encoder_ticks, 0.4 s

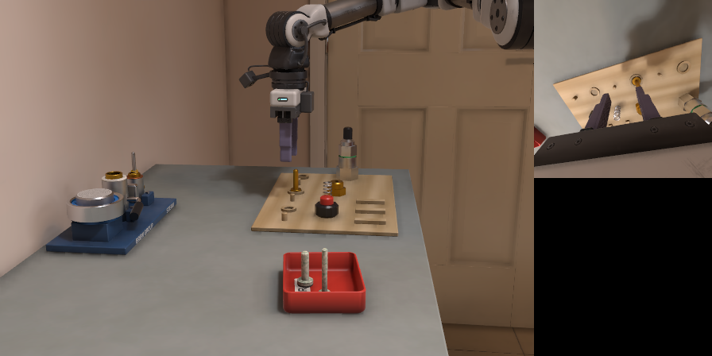R joints 78 100 -99 123 -87 76 -132, 628 -121 96, 1 0 -100, -6 -100 0, 44. Torso joints 664. Base. Camera 474 1038 360, 16 -95 -26, -99 -16 -2
2934,3182,917,3449,1056,2916,542,44,664,0,0,2048

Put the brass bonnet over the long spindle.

3074,3182,860,3577,986,2878,535,44,664,0,0,2048
